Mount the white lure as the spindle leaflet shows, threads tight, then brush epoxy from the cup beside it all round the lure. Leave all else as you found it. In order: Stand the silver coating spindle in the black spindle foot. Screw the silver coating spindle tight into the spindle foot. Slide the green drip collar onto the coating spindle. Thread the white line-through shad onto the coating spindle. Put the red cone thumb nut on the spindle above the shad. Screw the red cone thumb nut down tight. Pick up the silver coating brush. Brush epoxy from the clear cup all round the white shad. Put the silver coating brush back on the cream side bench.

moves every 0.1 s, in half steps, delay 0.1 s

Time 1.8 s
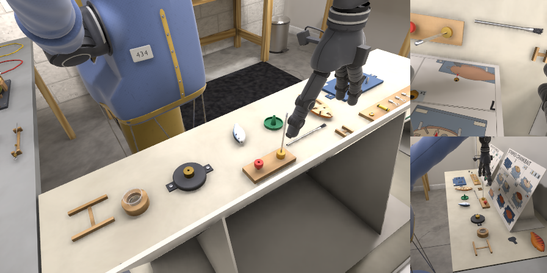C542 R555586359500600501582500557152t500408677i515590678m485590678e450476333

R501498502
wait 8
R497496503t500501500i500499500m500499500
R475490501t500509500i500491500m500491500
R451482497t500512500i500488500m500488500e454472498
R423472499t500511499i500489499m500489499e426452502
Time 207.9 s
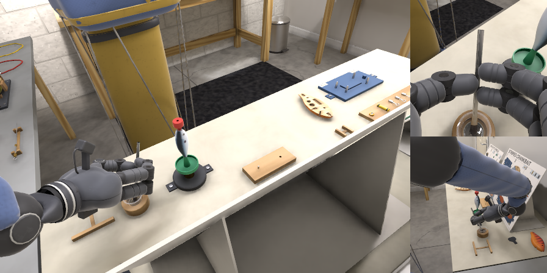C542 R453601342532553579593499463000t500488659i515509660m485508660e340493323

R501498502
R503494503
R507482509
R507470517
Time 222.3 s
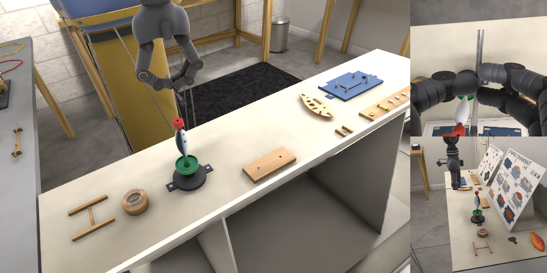C542 R474573377500600500593500537000t500488658i515509660m485508660e394439324

R503502503500502500500
R504514507500514500500
R506528507499528498500
R508538500499536498500
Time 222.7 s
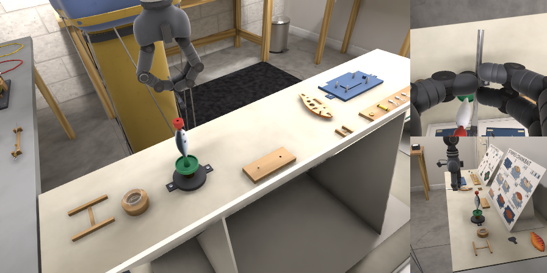C542 R475574377500600500594500533000t500488658i515509660m485508660e395440324

R510540491500536500500
R506532484500522500500e498524494
R505522480498508499500e493512496
R503520489e495520495
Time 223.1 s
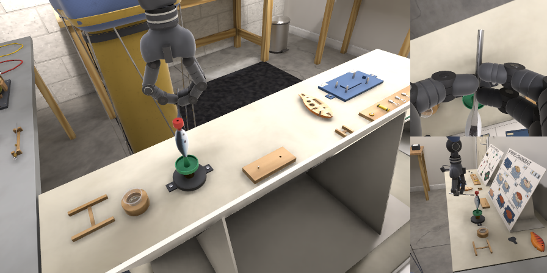C542 R476583374500600500599500511000t500488658i515509660m485508660e396447322

R500526500500500500500e498528494
R500528508
R501526510
R501524510
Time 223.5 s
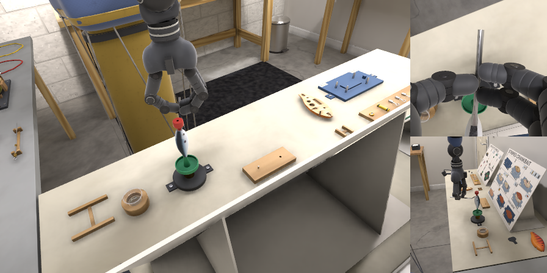C542 R476589374500600500599500511000t500488658i515509660m485508660e397451321

R500524508
R501526504
R499530498
R500532494
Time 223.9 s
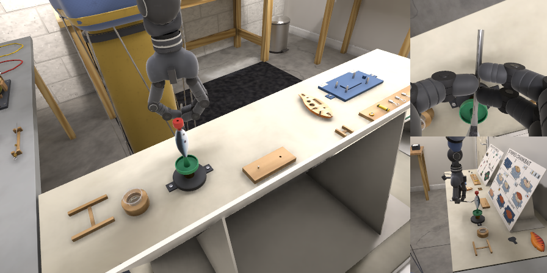C542 R476595375500600500599500511000t500488658i515509660m485508660e399456321

R502532491e497522497
R502528491
R502524493
R501520498
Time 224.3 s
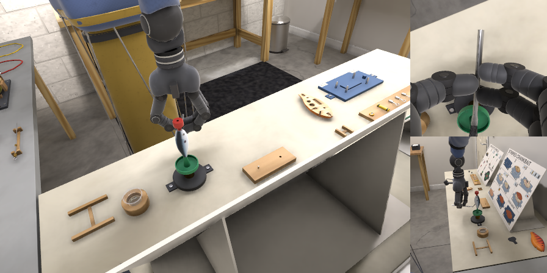C542 R477602372500600500599500511000t500488658i515509660m485508660e399461320

R498516499498496501500
R476506503498472501500
R454496505500444500500e459486495
R443486491500430500500e440474494
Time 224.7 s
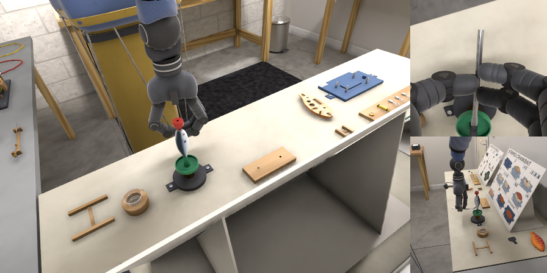C542 R475605372500600500598500519000t500488658i515509660m485508660e398463320

R448482479500432500500e443470497
R470474483500458500500
R493468491500484500500
R502470501
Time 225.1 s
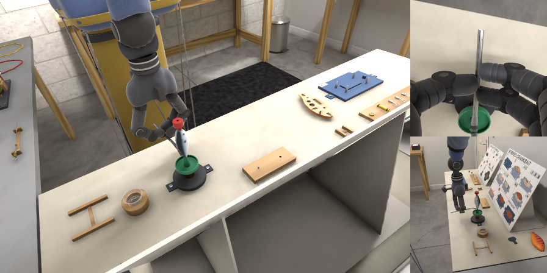C542 R464600368501600500580499560000t500488658i515509660m485508660e388457319

R502472506
R498474509
R496474509
R496472509
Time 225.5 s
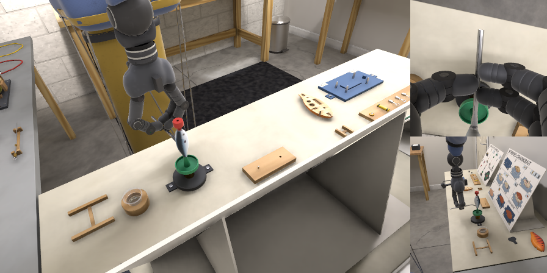C542 R464595369501600500580499560000t500488658i515509660m485508660e386453320

R498472507
R499470504
R501468504e491476505
R502468501
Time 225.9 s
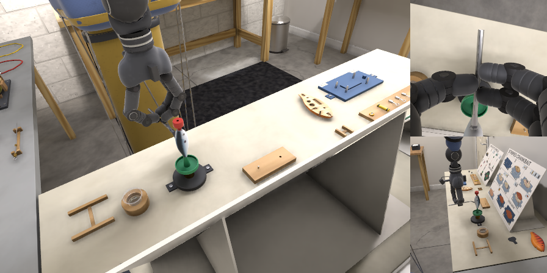C542 R463590370501600500580499560000t500488658i515509660m485508660e385449320

R505468496
R507468494
R505474496
R500486506
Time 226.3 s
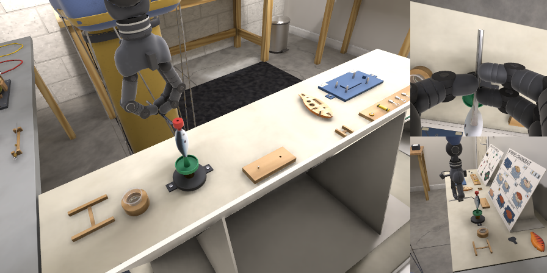C542 R464583369501600500580499560000t500488658i515509660m485508660e383444322

R492494515501502502500
R484486523503506503500
R479468521510512507500e474480503
R480450495527530515500
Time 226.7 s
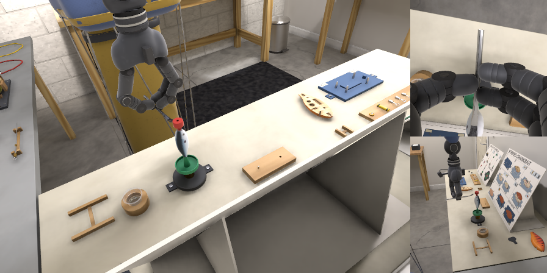C542 R462580372499600502582500558000t500488658i515509660m485508660e382443322

R487444462544548523500
R487456433557560524500
R485482419561562518500e412558491
R484522421565564511500e409596488
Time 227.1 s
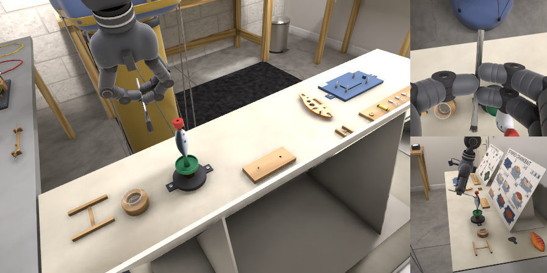C542 R458571363492593535597499526000t500488658i515509660m485508660e369442322

R483554434566564504500e414624491
R483570449560558498500e412636498
R485572461552554492500e412614506
R489558476541544491500e425600513
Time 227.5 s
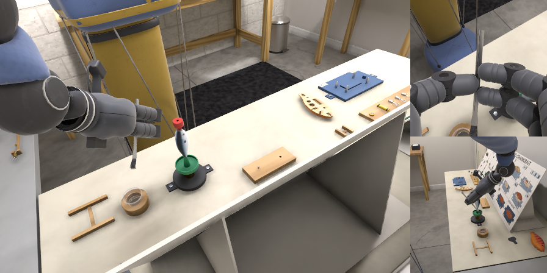C542 R456580351510571569599500487000t500488658i515509660m485508660e351465320

R491542484528532490500
R496524493515518494500
R499508498505508496500
hold
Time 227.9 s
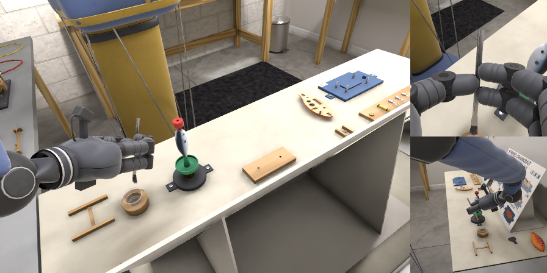C542 R455589347531553579593500464000t500488658i515509660m485508660e339481323

hold
hold
hold
R499496502
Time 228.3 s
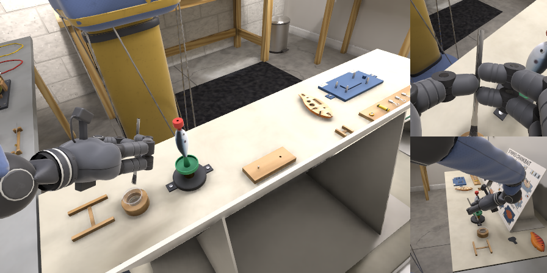C542 R455589347532553579593500463000t500488658i515509660m485508660e337482323

R499496502t500506498i500492495
hold
hold
hold
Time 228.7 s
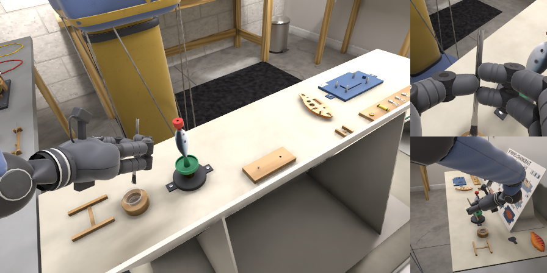C542 R455589347532553579593499463000t500488659i515509660m485508660e337481323

hold
hold
R497518497
R493538491501500502500
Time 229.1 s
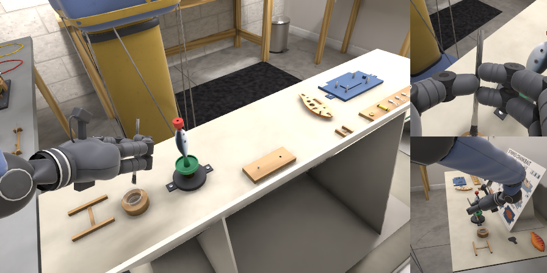C542 R455589347532553579593500463000t500488659i515509660m485508660e337481323

R492544488
R494538485
R494536485
R494530487
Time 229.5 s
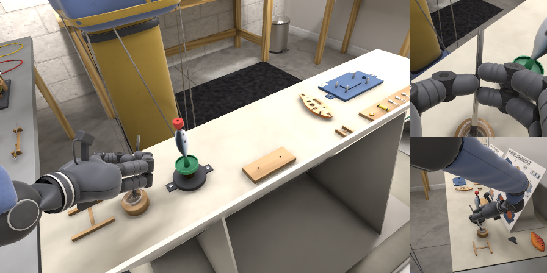C542 R453599343531553579593500463000t500488659i515509660m485508660e341485322

R496516493
hold
hold
R503494503
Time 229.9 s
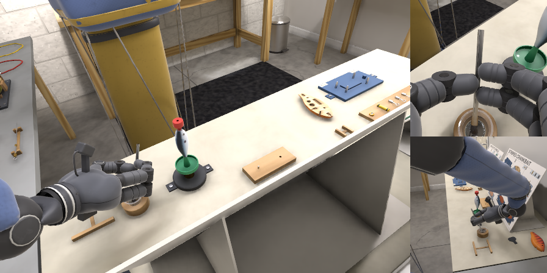C542 R452602342531553579593500463000t500488659i515509660m485508660e342487322

R507482509
R509468516e496484501
R508460521
R506452521498496501500
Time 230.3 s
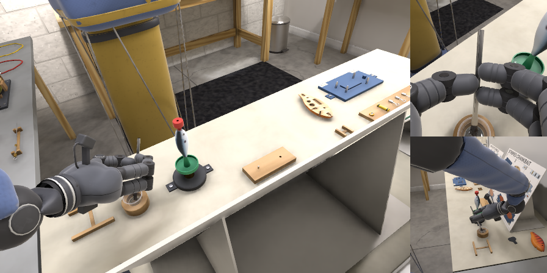C542 R453598343531553579593500463000t500488659i515509660m485508660e341486322

R505444519488482503500
R511434516477466507500
R513436515463446508500e607414480
R511442516450430506500i500492494m500491494e623410486
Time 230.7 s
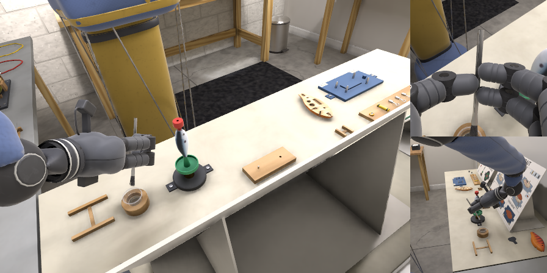C542 R454588346521560577597499474000t500488659i515509660m485508660e346475321

R507446517444420501500
R502446520442416493500
R498450523442418485500
R496450524446416478500e537396521
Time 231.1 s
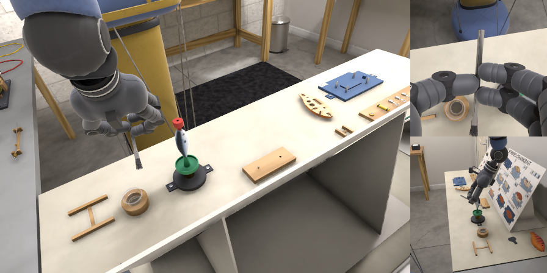C542 R454577349485588544594498535000t500488659i515509660m485508660e366453320

R494456529455416473500e508416521
R493466533465414470500e482442518
R492488538478412473500e472472510
R493508535488416479500e474496503
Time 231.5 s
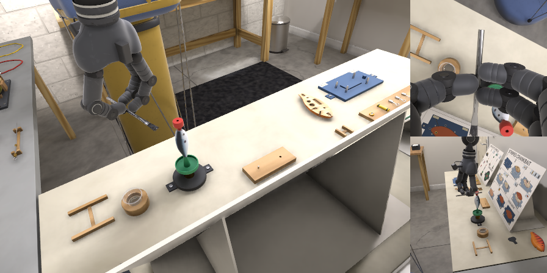C542 R453570353488599509562500579000t500488659i515509660m485508660e369435324

R495516526494432485500e475508499
R497514519497450490500
R499506513498474494500
hold
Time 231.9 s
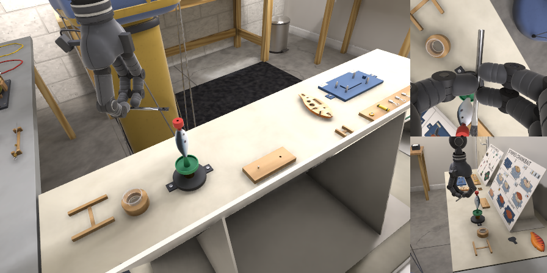C542 R452573358499600500515500599000t500488659i515509660m485508660e365435324

hold
hold
R499512504502514499500
R500528506502528499500
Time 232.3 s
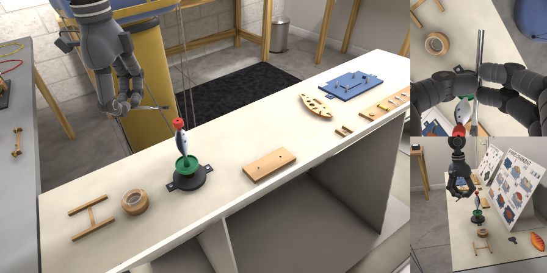C542 R452573359500600500512500599000t500488659i515509660m485508660e364435324

R506538507502536499500
R516540506500534500500
R523530502500522500500e525524493
R527520499
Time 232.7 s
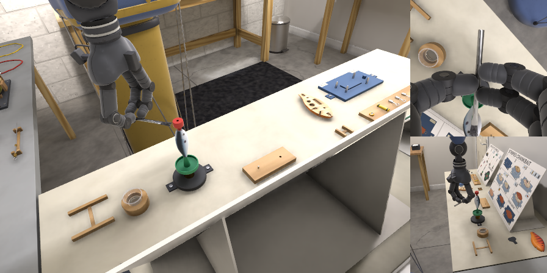C542 R453582359500600501535499594000t500488659i515509660m485508660e367442322

R518520499
R504526501
R495528504
R493526504
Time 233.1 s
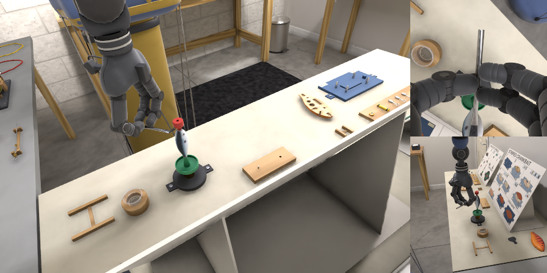C542 R456587359500600501537499593000t500488659i515509660m485508660e371445321

R493524506
R497524505
R501526504e505520496
R504528501e510520497
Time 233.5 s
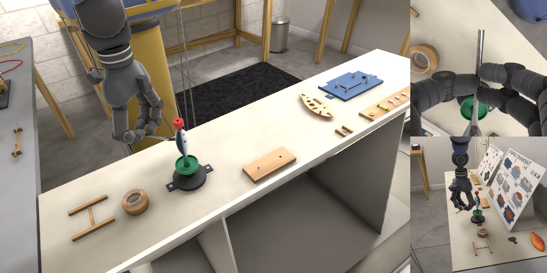C542 R455593359500600501537499593000t500488659i515509660m485508660e371450320

R508532500
R508532500
R510528499
R508524500
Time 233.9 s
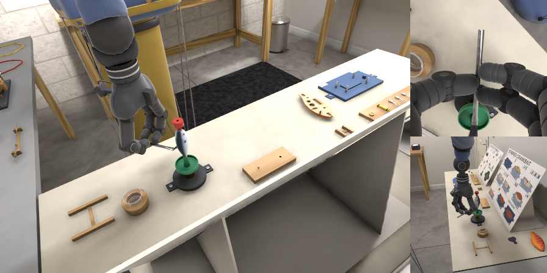C542 R457600358500600501537499593000t500488659i515509660m485508660e374455319

R507522502
R502516499498496499500e486538496
R486506481498472499500e458538497
R475496461500446500500
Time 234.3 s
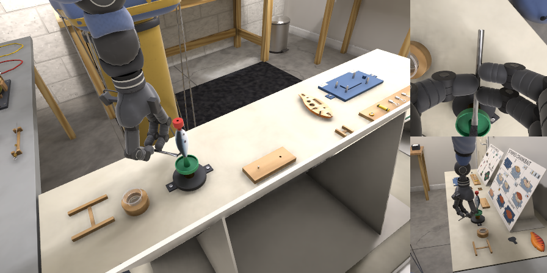C542 R457604358500600501533499594000t500488659i515509660m485508660e375460318

R483488449500430500500
R499480446500430500500
R509472466498456501500e495472504
R507466490498484501500t500505498m500491493e495474504
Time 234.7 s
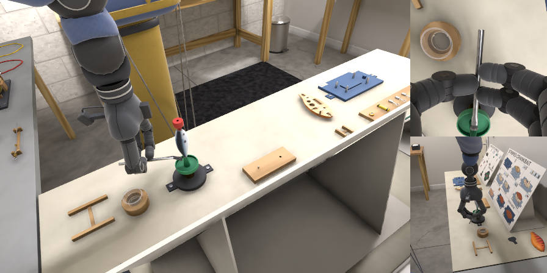C542 R455602346500600501487499599000t500488659i515509660m485508660e367459319

R502468501e490480503
R495472504e488486503
R492474502
R494474502
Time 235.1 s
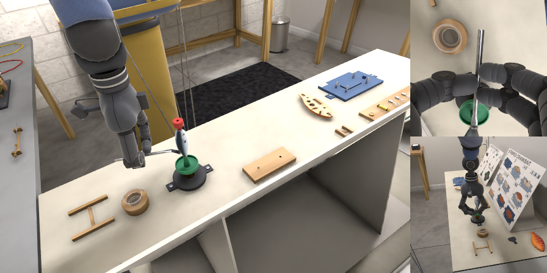C542 R454596346500600500484500599000t500488659i515509660m485508660e366454320

R496472501
R499472502
R499470502
R501468502
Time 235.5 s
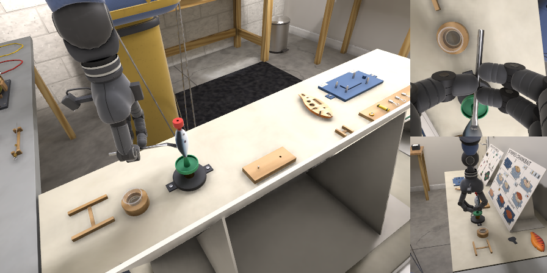C542 R453591346500600500484500599000t500488659i515509660m485508660e364451320

R505466503
R508468506
R510470506e501482504
R509474504e501482504
